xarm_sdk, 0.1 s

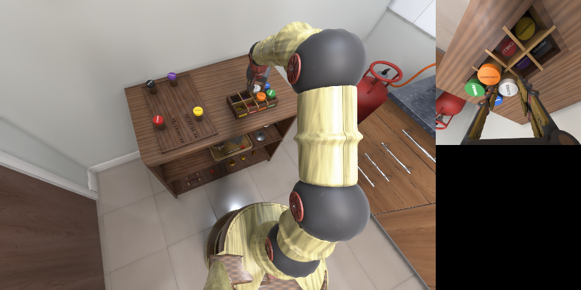R 732 -15 841, 33 -15 -93, 39 92 -1, 44. Camera 43 190 1536, 47 -1 -88, -2 -100 0
arm.set_servo_cartesian([732.4, -14.7, 840.5, -179.4, 20.9, 157.4])
arm.set_gripper_position(281)

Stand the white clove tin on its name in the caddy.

arm.set_servo_cartesian([732.2, -14.8, 838.9, -179.4, 20.9, 157.5])
arm.set_gripper_position(359)
